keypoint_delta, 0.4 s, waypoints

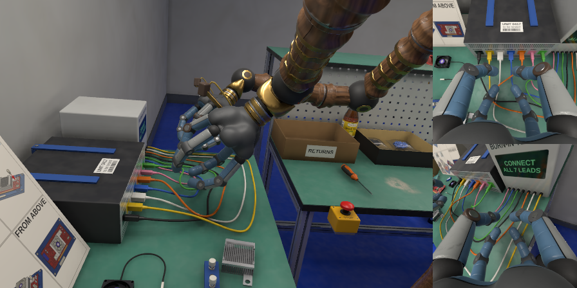R -46 394 927, -55 56 -62, 11 78 61, 36, tips 0 -28 179, 28 0 179, 0 27 179, -27 0 179. L -34 341 650, -70 71 -2, -53 -50 69, 47, tips 0 34 179, 33 0 179, 0 -33 179, -33 0 179. Camera 454, 3 39 92, 100 -8 0

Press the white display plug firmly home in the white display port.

R500500500t500500500i500500500m500500500r500500500 L524489511503507501511508495t500501500i502500500m500498500r498500500
